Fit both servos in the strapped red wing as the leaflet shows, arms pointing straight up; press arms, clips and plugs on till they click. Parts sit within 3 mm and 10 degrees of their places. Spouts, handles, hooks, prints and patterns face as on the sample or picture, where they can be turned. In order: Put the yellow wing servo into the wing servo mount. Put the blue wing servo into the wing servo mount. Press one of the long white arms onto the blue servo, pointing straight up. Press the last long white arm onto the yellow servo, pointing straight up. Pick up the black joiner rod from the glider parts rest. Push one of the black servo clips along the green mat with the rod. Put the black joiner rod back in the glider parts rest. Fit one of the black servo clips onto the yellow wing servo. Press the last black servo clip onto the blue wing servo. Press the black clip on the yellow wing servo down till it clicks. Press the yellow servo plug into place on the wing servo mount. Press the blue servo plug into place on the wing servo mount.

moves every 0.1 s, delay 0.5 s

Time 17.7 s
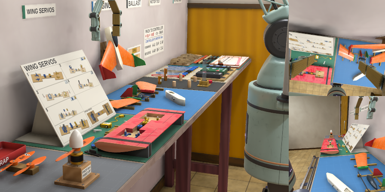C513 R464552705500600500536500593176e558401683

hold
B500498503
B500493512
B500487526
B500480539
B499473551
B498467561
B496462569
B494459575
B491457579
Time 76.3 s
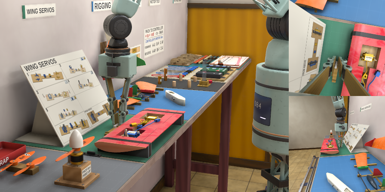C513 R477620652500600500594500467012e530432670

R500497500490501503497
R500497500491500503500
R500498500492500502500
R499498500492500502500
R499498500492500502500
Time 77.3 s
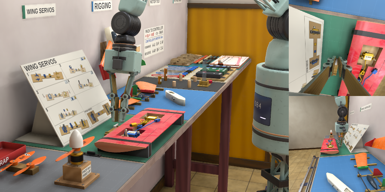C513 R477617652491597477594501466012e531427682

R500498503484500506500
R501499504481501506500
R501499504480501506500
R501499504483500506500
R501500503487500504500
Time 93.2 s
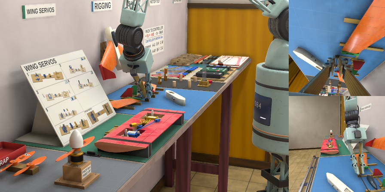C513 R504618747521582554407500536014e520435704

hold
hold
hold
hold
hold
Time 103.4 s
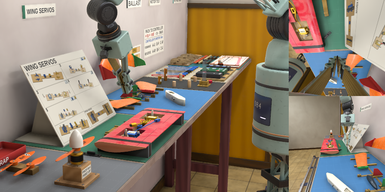C513 R485598694524590538416499555003e531427680

R519517555504494498500
R515524545504494499500
R511529534504495499500
R507530520504496499500
R503526510
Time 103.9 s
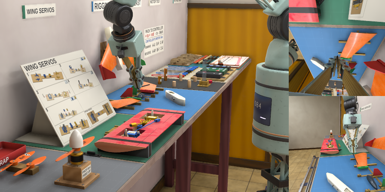C513 R496600726522587544411500545003e532423696

R501519503
R500512501
R500507500
R500503500
hold
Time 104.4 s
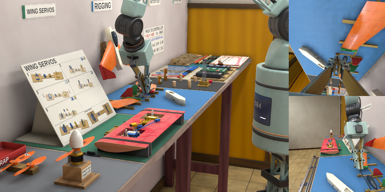C513 R503612746520585549407501537003e525430706

hold
R499500500500500500510
R499500500500500500506
hold
hold
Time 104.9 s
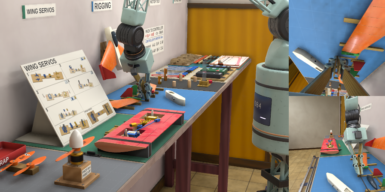C513 R504618747520584551407500537003e521435706

hold
hold
hold
hold
R500499500
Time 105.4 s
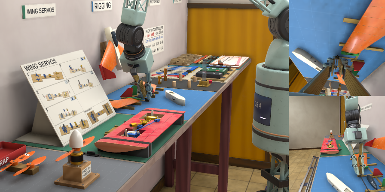C513 R504618747520584551407500537012e521435706

R500498500
R500495499
R500492498
R499488494499501501500
R498487488498503503500
R495487477497507505500
R492488466496510507500
R489491454494513509500
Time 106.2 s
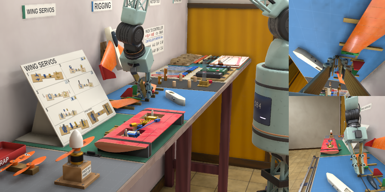C513 R504617747520584551407500537012e521434706

R489494446492515511500
R487497441491517512500
R487499439490518511500
R487501438489519510500
R487501439488519510500
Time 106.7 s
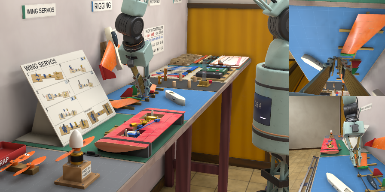C513 R501611736517587545412494546012e527427702

R486501439487519509500
R486502439487519508500
R487505441487519507500
R489508443487519507500
R490510452488516506500
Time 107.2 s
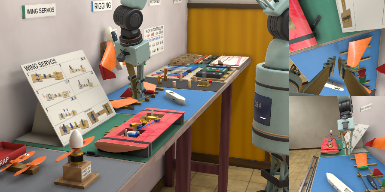C513 R494610706511595529432486572012e534422691

R491511462489513504500
R494510476492509503500
R497509487494505502500
R500505494496502501500
hold
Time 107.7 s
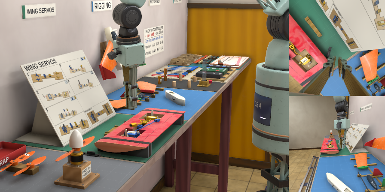C513 R488612676503599510461492592012e536422682

hold
hold
R499503500
R500505500500501500500
R500508500
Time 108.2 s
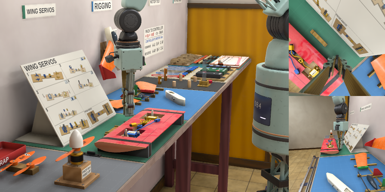C513 R486615667500600501471499596012e534424680

R500509500
R499510500
R499509500499501500500
R500507500
R500504500
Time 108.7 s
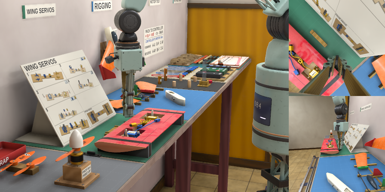C513 R486617667500600500472500596012e534425680

R500502500
hold
R500500500500500500488
hold
hold
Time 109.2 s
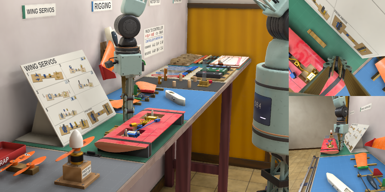C513 R485621667500600500473500596012e531428680

hold
hold
hold
hold
hold
R499500501
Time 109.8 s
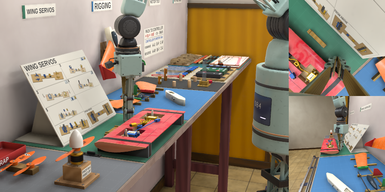C513 R485621667500600500473500596005e530428680

R498500501
R495499502
R493497502
R492495503
R492493503
R494488502500502501500
R496480501500504501500
R502470497501509500500
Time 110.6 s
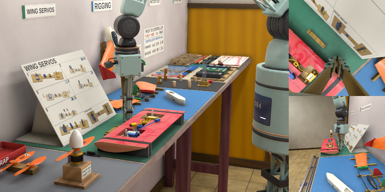C513 R485621668500600500473500596004e530429680

R509464492501514499500
R521464484500519499500
R530469477500523499500
R538484471500525499500
R539500469500524499500
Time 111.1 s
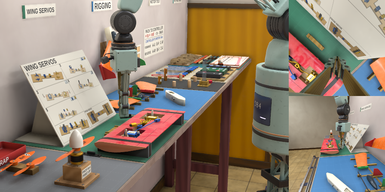C513 R481616669500600499476501597004e532426682

R533514474499521499500
R525519481498517498500
R515519489498511498500
R507515495499506498500
R502508499499503499500
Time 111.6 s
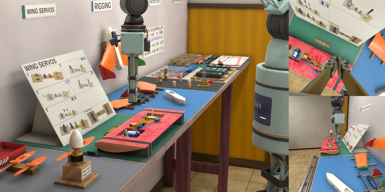C513 R492600660499600500510500599004e548413678

hold
hold
hold
R500501500
R501502499
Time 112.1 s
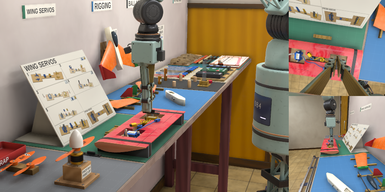C513 R504608651500600500536500593004e548415669

R500503499500499500500
R500504499
R500505500
R500506500
R500507500
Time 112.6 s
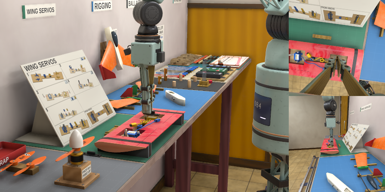C513 R504608651500600499537501593004e547416670

R500507500
R500509500
R500512500501500501500
R500513500
R500514499
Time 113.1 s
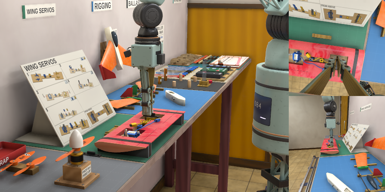C513 R504611651500600499536501593004e545417669

R500515499
hold
hold
R500511500
R500508500
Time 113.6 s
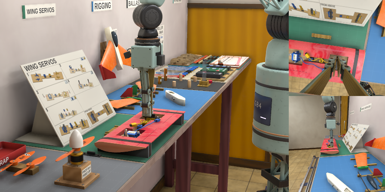C513 R504611651501600500536500593004e545418668

R500504499
R500501499500500500510
R500500499500500500506
hold
hold
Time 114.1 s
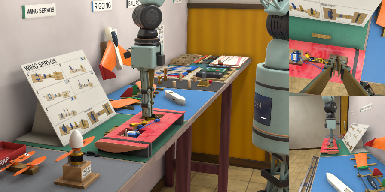C513 R504611651501600500536500593004e545418668

hold
hold
hold
R499497498
R497493495
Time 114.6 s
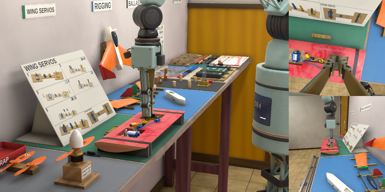C513 R504611651500600500536500593012e545418668

R491488487501500500500
R484485477
R473483462502500500500
R471488456503500499500
R466493451503500499500
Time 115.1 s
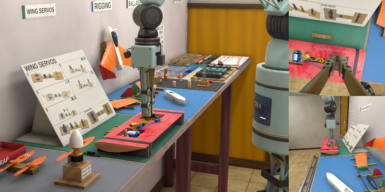C513 R503610650500600500536500593012e545417668

R465495448503500500500
R464499447503500500500
R465501447502500500500
R465502448502500500500
R464502447502500500500
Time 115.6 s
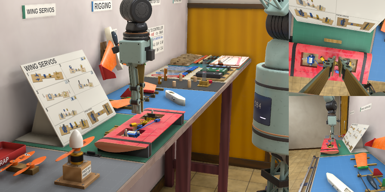C513 R493604635502600504536496593012e547418662

R464505447
R465508448501499501500
R467513451502499501500
R469519455502500501500
R476524465501500501500
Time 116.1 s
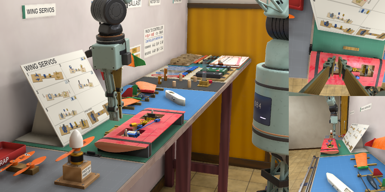C513 R475603609505599510536489593012e541432645

R483524475500500501500
R490519485
R495514493499500502500
R499507499
hold
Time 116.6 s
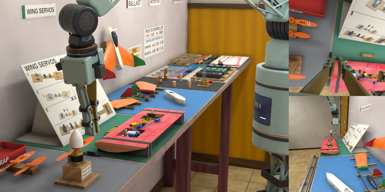C513 R458609585507598516535482592012e532456629

R499500500
hold
hold
R500502501
R500504501
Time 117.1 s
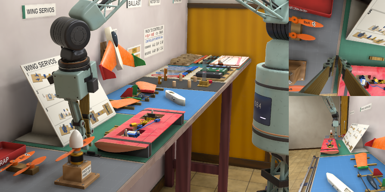C513 R455616579507598517535482592012e528468624

R500507502
R501509502
R501509502
R500509502
R500506501
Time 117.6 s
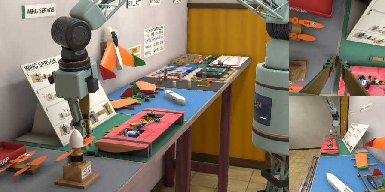C513 R454616580506599516535483592012e529467624

R500504501
R500502500
R500501500500500500488
hold
hold
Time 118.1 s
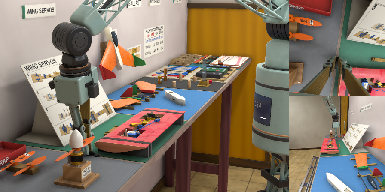C513 R455621581506599516535483592012e528469624

hold
hold
hold
hold
hold
